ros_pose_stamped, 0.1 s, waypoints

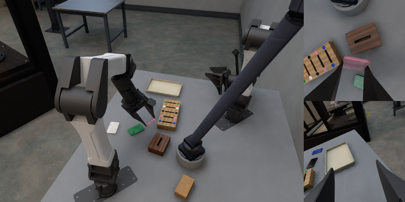R 277 -349 911, 85 48 -24, 46 -88 -12, 75. L 155 76 908, -24 -33 -91, -4 94 -33, 39. Camera -323 372 1458, 65 -42 -63, -54 -84 0
right_pose: {position: {x: 0.2772, y: -0.3486, z: 0.9113}, orientation: {x: -0.773, y: -0.152, z: -0.585, w: 0.193}}
right_gripper: {position: 0.0750}
left_pose: {position: {x: 0.1545, y: 0.0765, z: 0.9075}, orientation: {x: -0.002, y: -0.978, z: 0.170, w: 0.124}}
left_gripper: {position: 0.0388}

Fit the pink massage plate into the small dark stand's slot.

left_pose: {position: {x: 0.1372, y: 0.0757, z: 0.9136}, orientation: {x: 0.080, y: -0.961, z: 0.161, w: 0.212}}
left_gripper: {position: 0.0289}
